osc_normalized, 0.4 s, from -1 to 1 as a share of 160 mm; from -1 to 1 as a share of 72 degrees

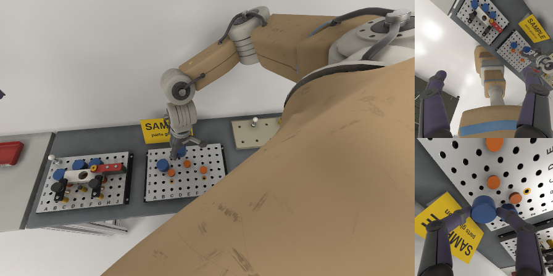R 338 -222 96, 14 4 -99, -26 96 0, 38, tips 0 -28 146, 0 27 147. L 403 77 527, 0 0 -100, 0 -100 0, 126, tips 0 75 146, 0 -74 147. Base. Head -49 60. Camera 60 -51 723, 33 -37 -87, -75 -66 0

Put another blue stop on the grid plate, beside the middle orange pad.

[0.027, 0.050, -0.127, -0.006, -0.003, 0.014, 0.64, 0.000, 0.000, 0.000, 0.000, 0.000, 0.000, -0.002, -0.003, 0.001, 0.000, 0.000, 0.000, -1.00, 0.000, 0.000, 0.000, 0.000, 0.000, 0.000, 0.000, 0.000, 0.000, 0.000, 0.000]
